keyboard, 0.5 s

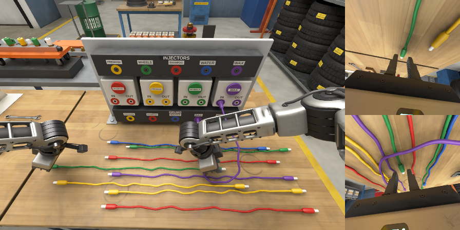R 160 518 251, 53 85 -1, 1 0 100, 25. L -441 517 261, -53 85 1, -2 0 -100, 25. Base. Head 0 46. Camera 554, 0 72 70, 100 0 0

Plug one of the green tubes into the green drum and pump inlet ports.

R> d1 f20 L> f20
